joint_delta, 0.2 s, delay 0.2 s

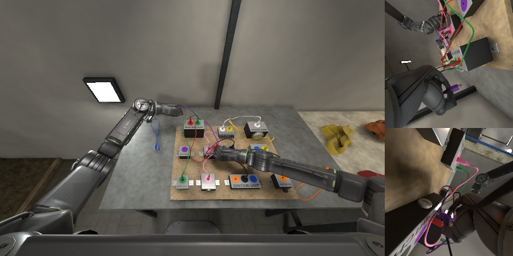R joints 41 62 -83 109 5 13 -31, 459 -122 71, 84 40 -36, -43 91 0, 1, tips 14 29 90, 17 48 91, 5 38 52, -9 36 47, -18 36 42. L joints 44 23 -35 67 -81 56 41, 658 72 146, 78 -44 -45, 49 87 -1, 1, tips 15 -29 90, 16 -48 91, 6 -38 53, -9 -35 47, -18 -35 43. Torso joints 821. Base. Head 0 50. Camera 131 0 621, 64 0 -77, 0 -100 0

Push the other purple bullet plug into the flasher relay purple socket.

R261488771536569380406499t502511495i500490494m500500500r500500500l500500500 L501499500498500500499499t502486492i503514490m500500500r500500500l500500500 B500500500 E499500
